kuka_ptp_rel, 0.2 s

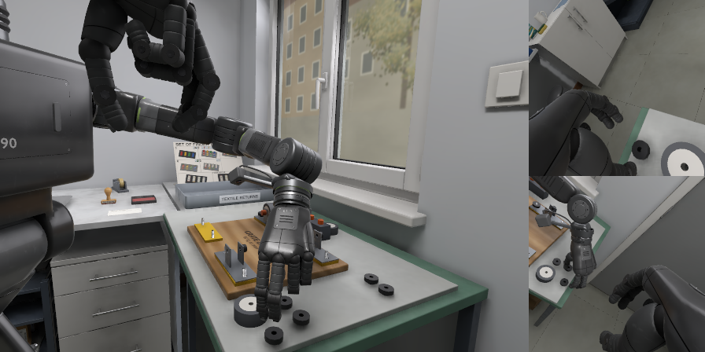R joints -23 132 43 121 111 -43 24, 416 -159 347, 0 0 -100, 82 58 0, 37, tips 15 21 124, 24 72 125, 6 73 125, -10 40 66, -22 39 59. L joints 80 24 -89 77 105 -55 -46, 505 1 88, 0 0 -100, 0 100 0, 54, tips 15 -12 124, 24 -81 125, 6 -81 125, -10 -40 66, -21 -39 60. Torso joints 275. Base. Camera 567 -385 335, -20 97 -15, 98 21 2

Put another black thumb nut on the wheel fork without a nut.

R: GRIP(36.7)
L: PTP_REL {A1 -2.50, A2 -0.56, A3 0.26, A4 -1.98, A5 -0.24, A6 0.97, A7 -2.29}
L: GRIP(43.8)
L: SET_thumb({thumb_x 0.1, thumb_y -4.9, thumb_z 0.0})
L: SET_index({index_x 0.0, index_y 5.2, index_z 0.0})
L: SET_middle({middle_x 0.0, middle_y 5.0, middle_z 0.0})
